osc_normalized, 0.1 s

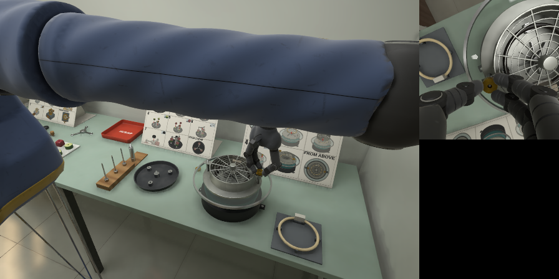R 536 -624 187, -1 0 -100, 42 91 0, 13, tips 0 -21 176, 15 16 178, -15 14 178. Base. Camera -156 -699 725, 79 31 -53, 37 -93 0

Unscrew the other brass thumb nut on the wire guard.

[0.003, -0.006, 0.000, 0.002, 0.001, 0.292, 1.00, 0.000, 0.000, 0.000, 0.000, 0.000, 0.000, 0.000, 0.000, 0.000, 0.000, 0.000, 0.000]
